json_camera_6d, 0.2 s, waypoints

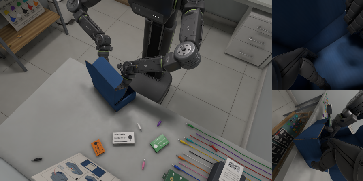R -198 -88 1073, -46 72 51, 62 68 -40, 23, tips 13 21 104, 18 57 105, 4 57 105, -11 58 102, -23 59 92. L -98 27 1045, -3 50 87, 61 -68 41, 81, tips 12 10 103, 17 -85 105, 3 -90 106, -11 -90 102, -23 -88 86. Base. Camera 1740, 3 -50 -86
{"right": {"position": [-0.198, -0.088, 1.073], "rotation": [0.634, -0.133, 0.762, 0.620, 0.677, -0.397], "gripper": 0.023, "thumb": [0.013, 0.021, 0.104], "index": [0.018, 0.057, 0.105], "middle": [0.004, 0.057, 0.105], "ring": [-0.011, 0.058, 0.102], "little": [-0.023, 0.059, 0.092]}, "left": {"position": [-0.098, 0.027, 1.045], "rotation": [-0.793, -0.538, 0.286, 0.609, -0.679, 0.409], "gripper": 0.081, "thumb": [0.012, 0.010, 0.103], "index": [0.017, -0.085, 0.105], "middle": [0.003, -0.090, 0.106], "ring": [-0.011, -0.090, 0.102], "little": [-0.023, -0.088, 0.086]}, "base": [0.000, 0.000, 0.000]}

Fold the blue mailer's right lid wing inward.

{"right": {"position": [-0.208, -0.075, 1.082], "rotation": [0.632, -0.131, 0.764, 0.619, 0.677, -0.397], "gripper": 0.023, "thumb": [0.013, 0.021, 0.104], "index": [0.018, 0.058, 0.105], "middle": [0.004, 0.057, 0.105], "ring": [-0.011, 0.058, 0.101], "little": [-0.023, 0.059, 0.092]}, "left": {"position": [-0.099, 0.028, 1.046], "rotation": [-0.793, -0.538, 0.287, 0.609, -0.680, 0.409], "gripper": 0.081, "thumb": [0.012, 0.011, 0.103], "index": [0.017, -0.090, 0.104], "middle": [0.003, -0.090, 0.105], "ring": [-0.011, -0.090, 0.102], "little": [-0.024, -0.087, 0.086]}, "base": [0.000, 0.000, 0.000]}
